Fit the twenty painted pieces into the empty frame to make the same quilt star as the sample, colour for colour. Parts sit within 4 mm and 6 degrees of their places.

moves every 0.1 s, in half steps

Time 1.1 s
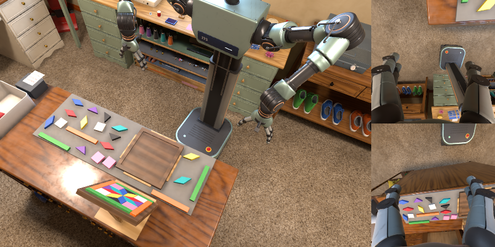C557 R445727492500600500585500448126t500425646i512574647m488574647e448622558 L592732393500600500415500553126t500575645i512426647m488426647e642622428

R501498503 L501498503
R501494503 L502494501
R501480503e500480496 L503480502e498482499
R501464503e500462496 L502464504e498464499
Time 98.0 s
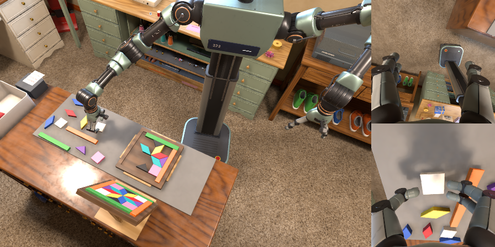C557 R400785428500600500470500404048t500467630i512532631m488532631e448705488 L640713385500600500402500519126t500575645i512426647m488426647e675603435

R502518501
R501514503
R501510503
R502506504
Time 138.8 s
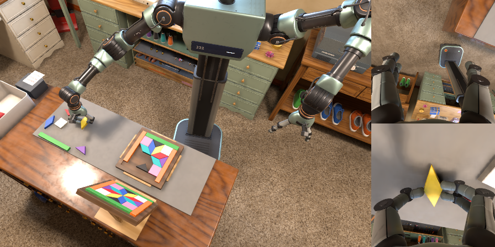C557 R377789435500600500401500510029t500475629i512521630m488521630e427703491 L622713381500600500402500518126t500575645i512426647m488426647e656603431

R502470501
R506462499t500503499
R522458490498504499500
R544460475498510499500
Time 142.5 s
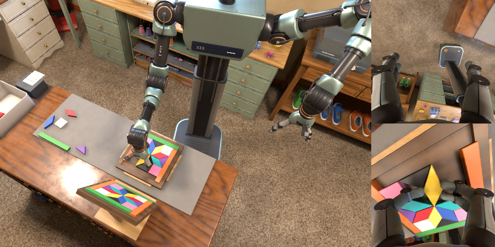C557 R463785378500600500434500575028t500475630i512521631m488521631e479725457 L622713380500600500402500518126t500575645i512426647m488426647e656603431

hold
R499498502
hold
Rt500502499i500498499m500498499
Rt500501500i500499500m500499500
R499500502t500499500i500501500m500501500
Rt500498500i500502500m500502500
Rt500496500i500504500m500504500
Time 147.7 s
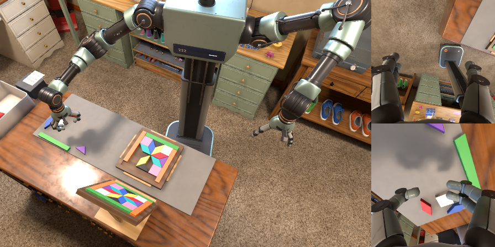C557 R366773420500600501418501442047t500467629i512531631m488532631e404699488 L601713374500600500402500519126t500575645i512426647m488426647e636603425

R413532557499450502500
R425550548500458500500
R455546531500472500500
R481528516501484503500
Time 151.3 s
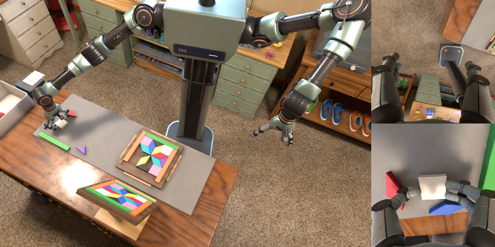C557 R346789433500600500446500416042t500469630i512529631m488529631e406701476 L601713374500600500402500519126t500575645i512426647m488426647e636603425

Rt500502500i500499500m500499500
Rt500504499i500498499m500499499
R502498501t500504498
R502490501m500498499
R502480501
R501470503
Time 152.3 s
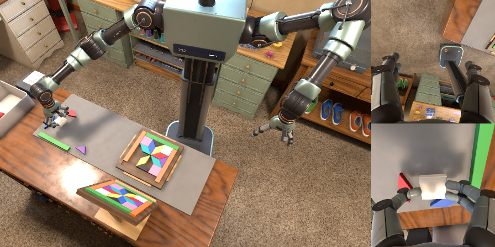C557 R351779430500600500446500416042t500470630i512529631m488529631e404698486 L601713375500600500402500519126t500575645i512426647m488426647e636603425

R608486447500496500500
R618494444499496497500
R622496440499496497500
R620498440500496500500
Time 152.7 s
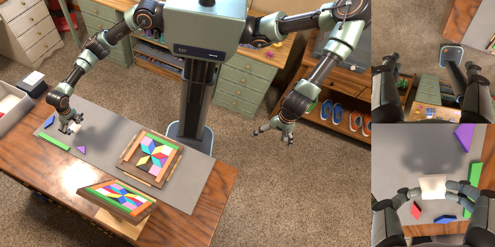C557 R375778418500600500449500414042t500470630i512529631m488529631e408704489 L601713374500600500402500519126t500575645i512426647m488426647e636603424

R620498440500496500500
R615498444500496500500
R615498444498496499500
R620498440499496497500
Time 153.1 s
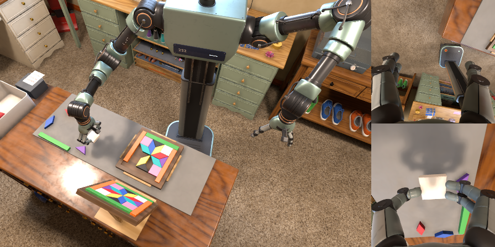C557 R397778407499600500451500413042t500470630i512529631m488529631e421717483 L601713374500600500402500519126t500575645i512426647m488426647e636603424

R620498440501496498500
R620498440500496500500
R619498442500496500500
R619498442500496500500
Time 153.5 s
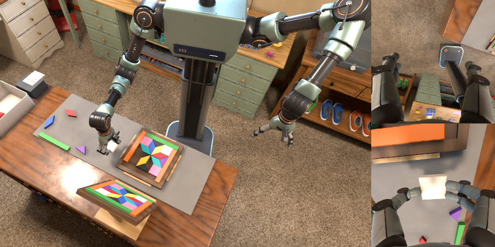C557 R426777392500600500454500411042t500470630i512529631m488529631e443727470 L602713374500600500402500519126t500575645i512426647m488426647e636603424

R615502444500496500500
R603508451500496500500
R580512463
R554510474
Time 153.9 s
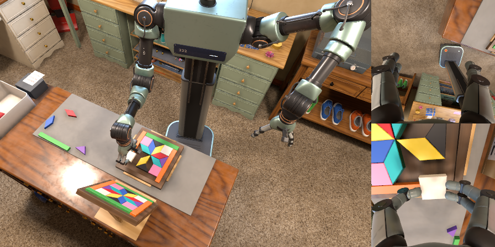C557 R448779381500600501456500410042t500470630i512529631m488529631e463728459 L602713374500600500402500519126t500575645i512426647m488426647e636603425

R527506486
R508502498
R501500503
hold
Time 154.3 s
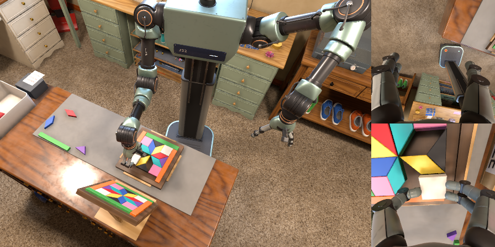C557 R452780379500600500456500410042t500470630i512529631m488529631e466728457 L602713374500600500402500519126t500575645i512426647m488426647e636603425

hold
R499498502500498500500
hold
R498502503
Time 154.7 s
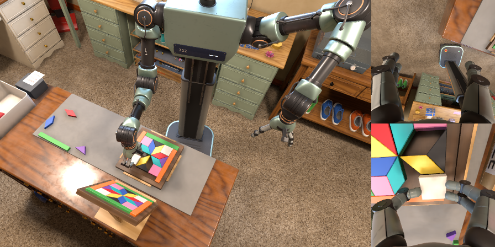C557 R452780379500600500456500410042t500470630i512529631m488529631e466728457 L602713374500600500402500519126t500575645i512426647m488426647e636603425

R498506503
R498510503
R498512503
R500514504
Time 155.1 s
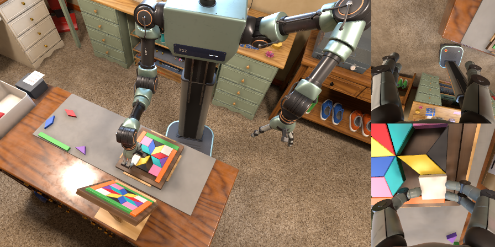C557 R452782379500600500456500410042t500470630i512529631m488529631e466728457 L602713374500600500402500519126t500575645i512426647m488426647e636603425

R501516503
R499512502
R499504502
R499500502
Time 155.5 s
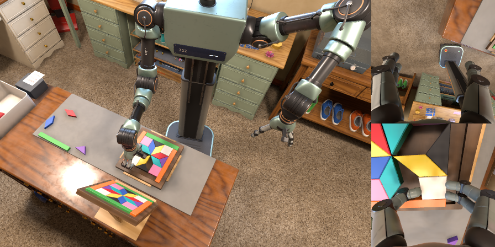C557 R452785379500600500456500410042t500470630i512529631m488529631e466728458 L602713374500600500402500519126t500575645i512426647m488426647e636603425

hold
hold
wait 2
R497498501
hold
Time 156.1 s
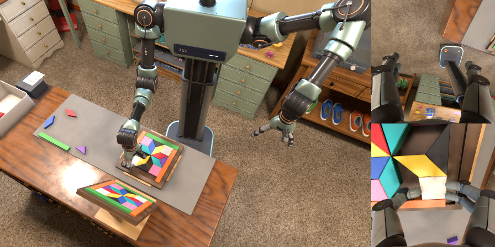C557 R452785379500600500456500410042t500470630i512529631m488529631e466728457 L602713374500600500402500519126t500575645i512426647m488426647e636603425

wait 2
R498500503t500501499i500498499m500499499
Rt500499500i500499500m500499500
Rt500498500i500502500m500502500
Rt500497500i500504501m500504501
Rm500503500
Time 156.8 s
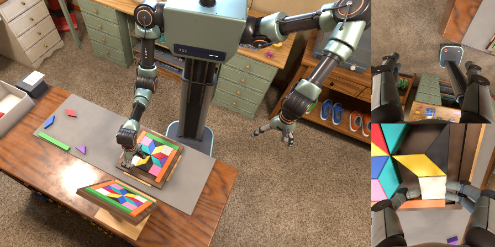C557 R452785379500600500456500410045t500469630i512530631m488531631e466728457 L602713374500600500402500519126t500575645i512426647m488426647e636603425

R499494502i500502500
R499484502
R497474505
R481474516
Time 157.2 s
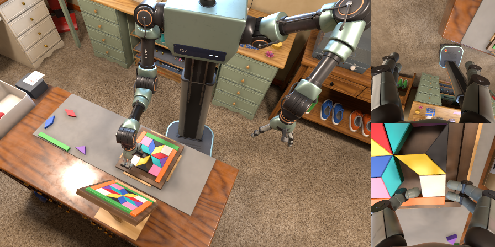C557 R451783379500600500456500410048t500467630i512532631m488532631e466728458 L602713374500600500402500519126t500575645i512426647m488426647e636603425

R457480535500502500500
R426486555
R400494574500504500500
R390498582
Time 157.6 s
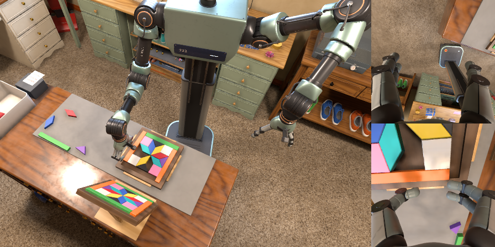C557 R437780390499600500455500411048t500467630i512532631m488532631e453729468 L602713374500600500402500519126t500575645i512426647m488426647e636603425

R390498582498504499500
R391498581500504500500
R390498582501504498500
R393498582501504498500
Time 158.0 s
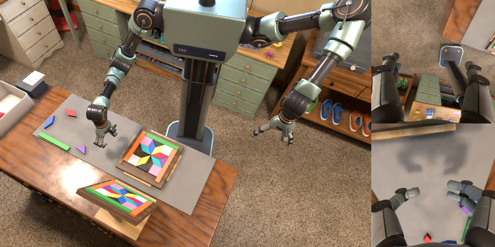C557 R413780407500600500452500412048t500467630i512532631m488532631e429722485 L601713374500600500402500519126t500575645i512426647m488426647e636603425

R391498581500504500500
R394498580500504500500
R394498580500504500500
R393498582
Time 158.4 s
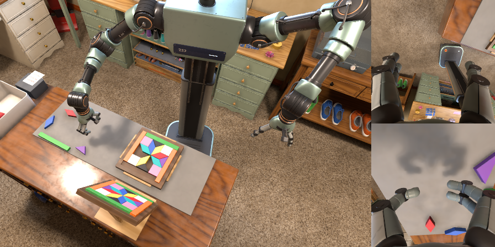C557 R393780422500600500450500413048t500467630i512532631m488532631e409703500 L601713374500600500402500519126t500575645i512426647m488426647e636603425

R396498579500504500500
R393498582
R395500578500504500500
R408508568
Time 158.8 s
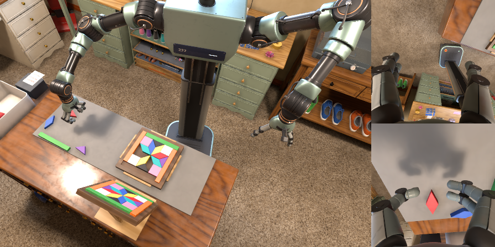C557 R370780439500600501448501415048t500467630i512532631m488532631e399686504 L601713374500600500402500519126t500575645i512426647m488426647e636603424

R424516558499502502500
R454516540
R477510521
R494504510
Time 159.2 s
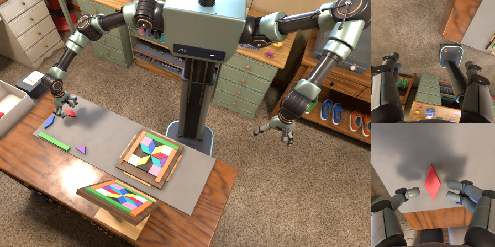C557 R355783450500600500447500415048t500467630i512532631m488532631e400687504 L601713374500600500402500519126t500575645i512426647m488426647e636603424

hold
hold
hold
hold
hold
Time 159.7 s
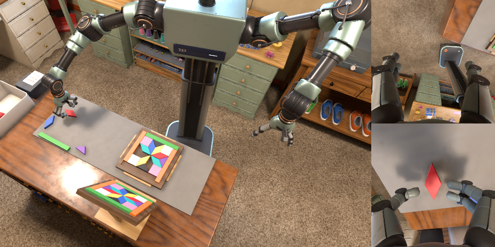C557 R355784450500600500447500415048t500467630i512532631m488532631e400687504 L601713374500600500402500519126t500575645i512426647m488426647e636603424

hold
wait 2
R501506503t500504500i500495500m500495500
R502518504
R503520502m500495500
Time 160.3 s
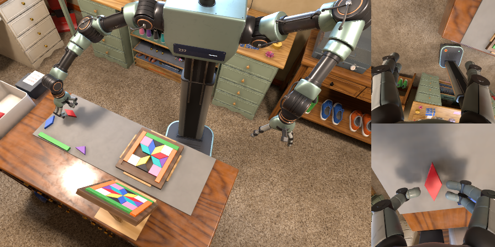C557 R354785450500600500447500415045t500469630i512531631m488530631e401689503 L601713374500600500402500519126t500575645i512426647m488426647e636603424

R502516501i500499499m500500499
R503510499t500504499i500498499m500498499
R502506501t500503500i500498500m500498500
Rt500501499i500498500m500498500
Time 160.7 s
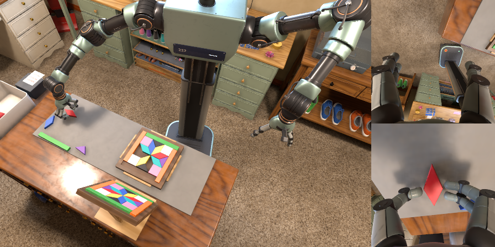C557 R355789450500600500447500415037t500473629i512527630m488527630e402693502 L601713374500600500402500519126t500575645i512426647m488426647e636603424

Rt500501499i500498499m500498500
Rt500499500i500499500m500500501
Rt500501500i500498500m500499500
Rt500502501i500497501m500497501
Rt500504500i500495500m500495500
Rt500504500i500495500m500495500
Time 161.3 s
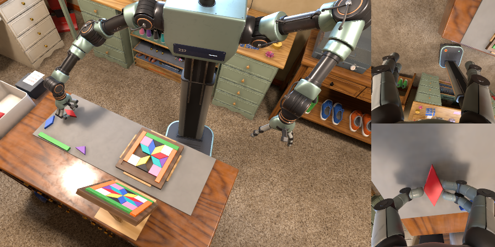C557 R355789450500600500447500415031t500475629i512523631m488523631e402693502 L601713374500600500402500519126t500575645i512426647m488426647e636603424

Rt500504500i500495500m500495500
Rt500498500i500499500m500495500
Rt500500499i500499499m500499499
Rt500502498i500498498m500498498
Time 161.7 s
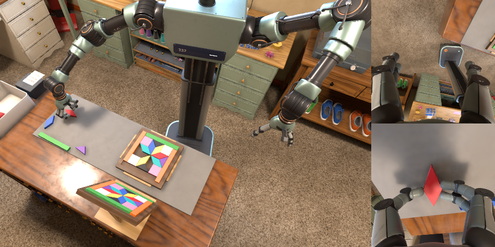C557 R355789450500600500447500415029t500475630i512521631m488520631e402693502 L601713374500600500402500519126t500575645i512426647m488426647e636603424

R501490503t500502499i500499499m500500499
R501480503t500503499i500498499m500498499
R502468501i500498500
R506462499
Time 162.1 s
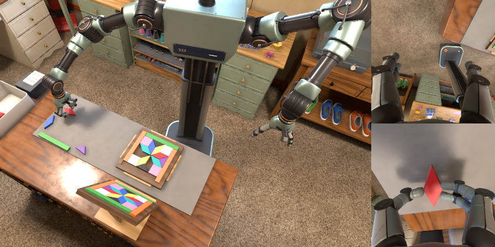C557 R355784450499600500447500415028t500475629i512521630m488521631e400689504 L601713374500600500402500519126t500575645i512426647m488426647e636603424

R524460489500498500500
R546460475500494500500
R580470455501490498500
R608486440499486497500
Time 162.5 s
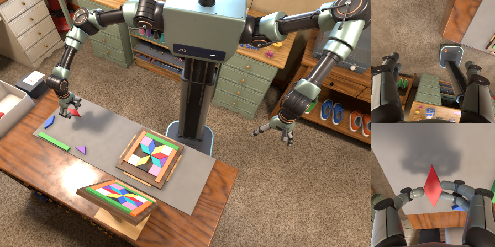C557 R367778443500600501452500412028t500475629i512521631m488521631e397679505 L601713375500600500402500519126t500575645i512426647m488426647e636603424

R621494431498484499500
R621496431500484500500
R619498430500484500500
R615498433500484500500
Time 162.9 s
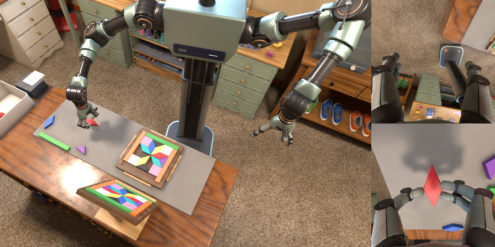C557 R393778427500600500463500407028t500475629i512521631m488521631e405696504 L601713374500600500402500519126t500575645i512426647m488426647e636603424

R619498430500484500500
R618498432500484500500
R622498430498484499500
R622498430500484500500
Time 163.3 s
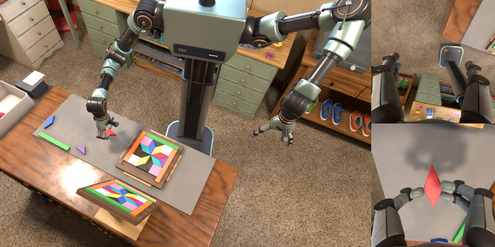C557 R415778414500600500473500404028t500475629i512521631m488521631e425719493 L601713374500600500402500519126t500575645i512426647m488426647e636603424

R618498432500484500500
R617500434500484500500
R618502432500484500500
R615502433500484500500
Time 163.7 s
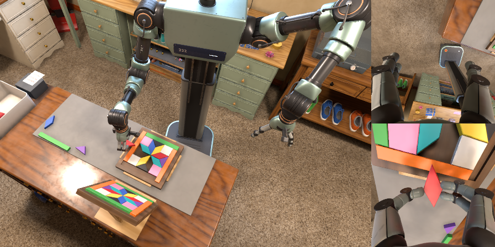C557 R444778396500600500486500401028t500475629i512521631m488521631e454731476 L602713374500600500402500519126t500575645i512426647m488426647e636603424

R604506440500486500500
R585510451500488500500
R553510472500492500500
R527508486
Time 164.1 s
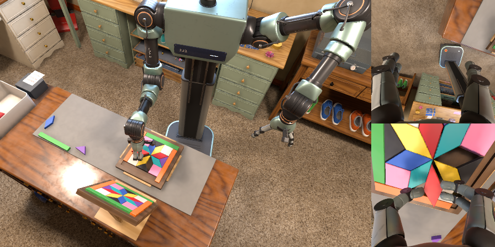C557 R460780387500600501494501400028t500475629i512521631m488521631e473731465 L602713374500600500402500519126t500575645i512426647m488426647e636603425

R509504496
R502500501498500499500i500497498m500498500
hold
hold
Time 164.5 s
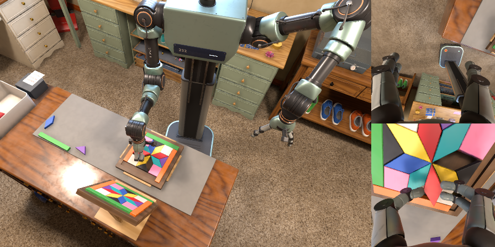C557 R461780386500600500494500400028t500475629i512521631m488521631e475730464 L602713374500600500402500519126t500575645i512426647m488426647e636603425

hold
hold
R496498502
R493500503
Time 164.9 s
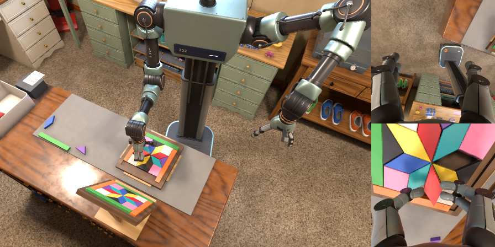C557 R461780386500600500494500400028t500475630i512521630m488520631e475730465 L602713374500600500402500519126t500575645i512426647m488426647e636603425

Ri500497499
Rt500503499
hold
hold
R501502503
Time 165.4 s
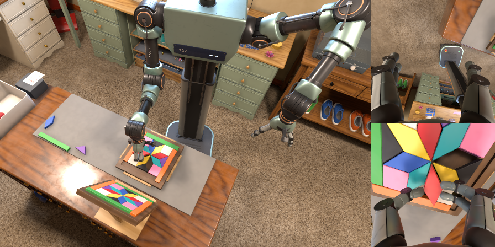C557 R460781386500600500494500400028t500475630i512521630m488520631e474730465 L602713374500600500402500519126t500575645i512426647m488426647e636603425

R501508503
R499512502
R499514502
R499512502
